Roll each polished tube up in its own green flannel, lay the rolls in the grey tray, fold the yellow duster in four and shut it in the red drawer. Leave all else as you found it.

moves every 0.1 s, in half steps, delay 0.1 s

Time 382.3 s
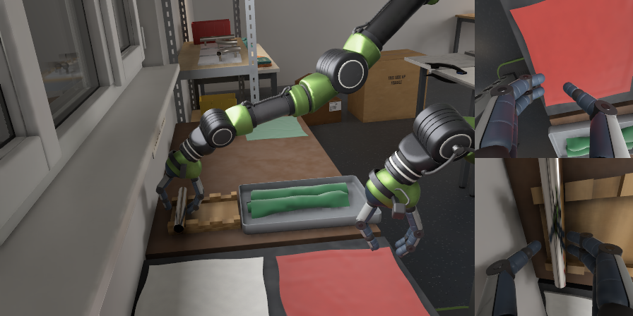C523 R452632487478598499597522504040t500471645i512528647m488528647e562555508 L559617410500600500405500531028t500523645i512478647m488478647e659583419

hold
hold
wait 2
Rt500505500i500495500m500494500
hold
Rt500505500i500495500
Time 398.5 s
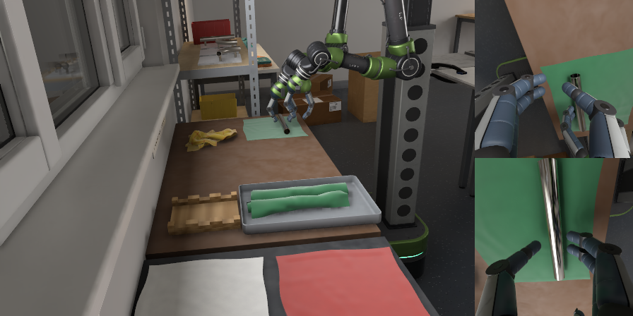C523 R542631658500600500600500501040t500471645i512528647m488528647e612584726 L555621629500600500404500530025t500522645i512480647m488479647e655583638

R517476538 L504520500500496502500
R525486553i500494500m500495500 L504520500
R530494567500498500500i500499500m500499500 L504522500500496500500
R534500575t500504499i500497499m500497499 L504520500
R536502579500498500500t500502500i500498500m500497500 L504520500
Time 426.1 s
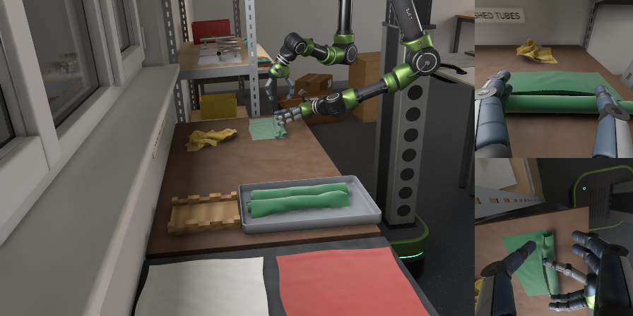C523 R544619693500600500600500496056t500463646i512536647m488536647e626586745 L538630657402521502504508600126t500575646i512426646m488426646e668578629

L502504500
L502506500
L502506502
L502506502
L502506502
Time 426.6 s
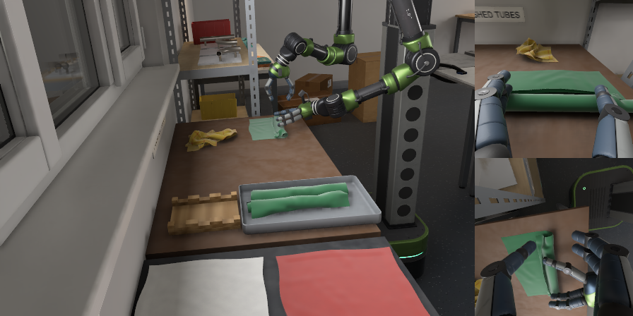C523 R544619693500600500600500496056t500463646i512536647m488536647e626586745 L538631657402521502504508600126t500575646i512426646m488426646e668578629

L502506500
L502506500
L502498500
hold
hold
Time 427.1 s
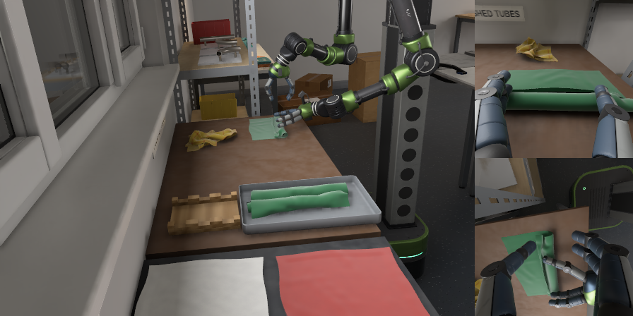C523 R544619693500600500600500496056t500463646i512536647m488536647e626586745 L538632657402521502504507600126t500575646i512426646m488426646e667578629

hold
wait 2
L500500500
L494502500
L486504500
L480504501
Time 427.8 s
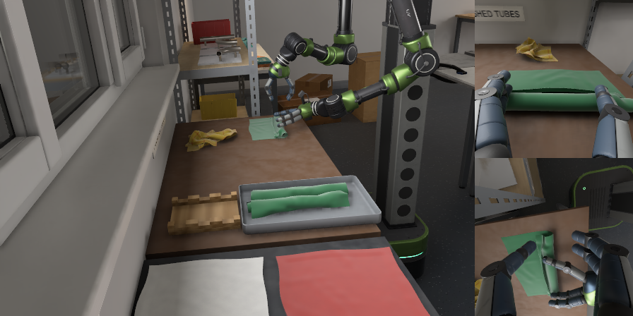C523 R544619693500600500600500496056t500463646i512536647m488536647e626586745 L537632657402521502504508600126t500575645i512426646m488426646e667578629

L478506501
L476504501
L478504501
L478502501
L476502499
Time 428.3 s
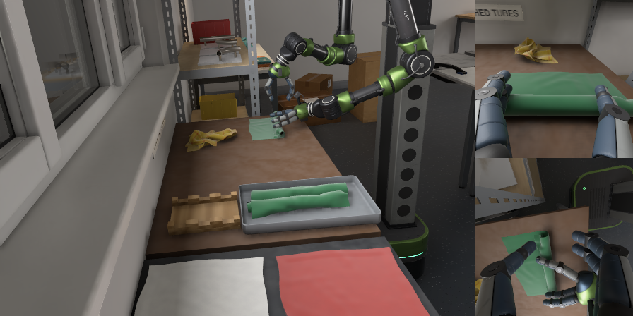C523 R544619693500600500600500496056t500463646i512536647m488536647e626586745 L532632657402521502504507600126t500575645i512426646m488426646e663580630

L476504499
L476502499
L476502501t500499500
L476502501
L478502501
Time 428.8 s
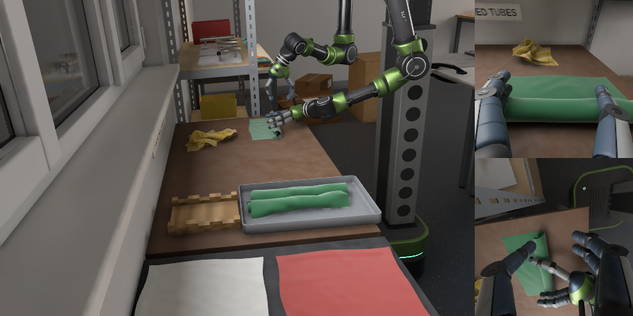C523 R544619693500600500600500496056t500463646i512536647m488536647e626586745 L528632657402521502504507600126t500575645i512426646m488426646e659582631

L476502499
L476502499
L476502499
L476502501
L476502501
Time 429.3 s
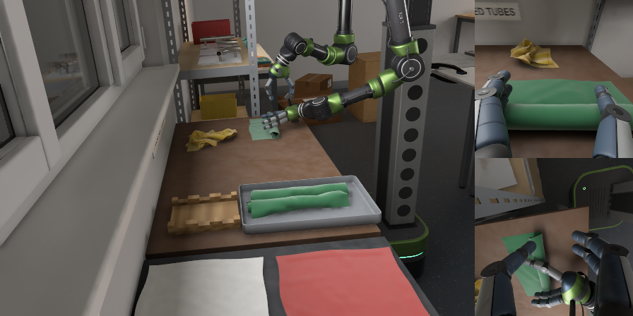C523 R544619693500600500600500496056t500463646i512536647m488536647e626586745 L523633657402521502504508600126t500575645i512426646m488426646e654583631

L476502501t500501500
L476502499
L476502499
L476502499
L478502501
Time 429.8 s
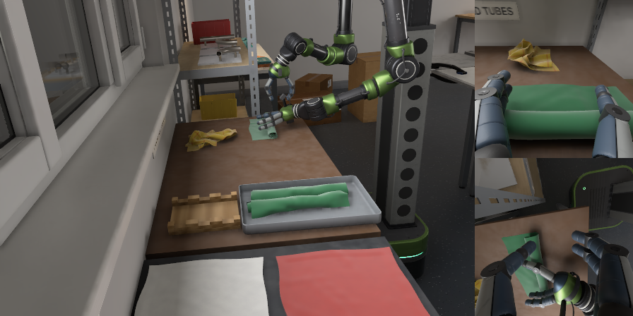C523 R544619693500600500600500496056t500463646i512536647m488536647e626586745 L518633657402522502504508600126t500576645i512426646m488426646e650584632

L478502501t500499501m500500501
L478502501
L476500499
L476500499
L476502499
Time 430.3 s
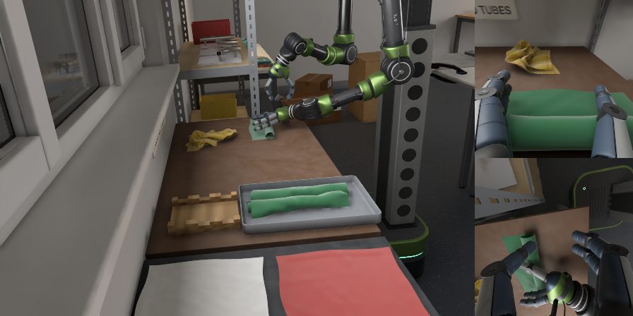C523 R544619693500600500600500496056t500463646i512536647m488536647e626586745 L513634657402522502504508600126t500575646i512426646m488425647e646585632

L476500501t500500499
L478502501
L478502501
L478502501m500501499
L476502499
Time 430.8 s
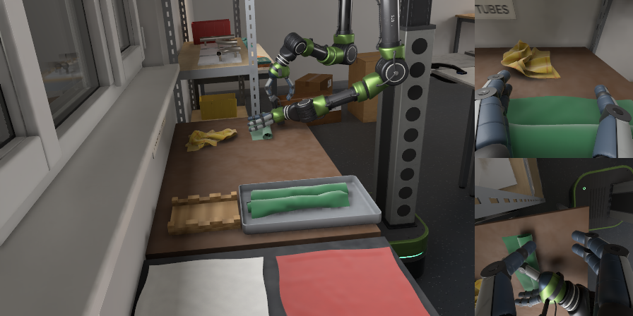C523 R544619693500600500600500496056t500463646i512536647m488536647e626586745 L508634657402522502504508600126t500575645i512426646m488426647e641586633

L478500499
L484500500
L492500500500500502500m500499500
hold
L500498500
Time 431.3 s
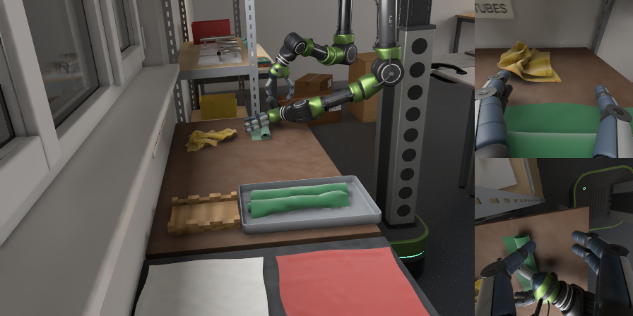C523 R544619693500600500600500496056t500463646i512536647m488536647e627586745 L505634657402521502504509600126t500575645i512426646m488426646e638586633

hold
hold
hold
hold
L502494500
L502490500
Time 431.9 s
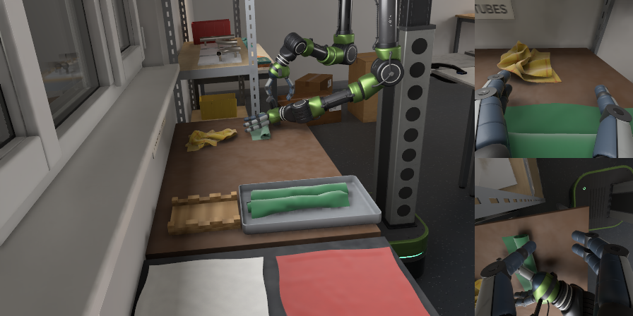C523 R544619693500600500600500496056t500463646i512536647m488536647e627586745 L505634657402521502504509600126t500575645i512426646m488426646e638586633

L502486500
L502482502
L502480502
L506478502
L514480500
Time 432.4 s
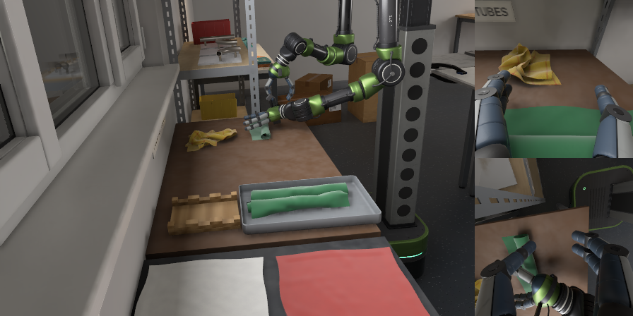C523 R544619693500600500600500496056t500463646i512536647m488536647e627586745 L505632657402521502504508600126t500575645i512426646m488426646e639586633

L526484501
L538486499
L550488499
L560490500
L560492500
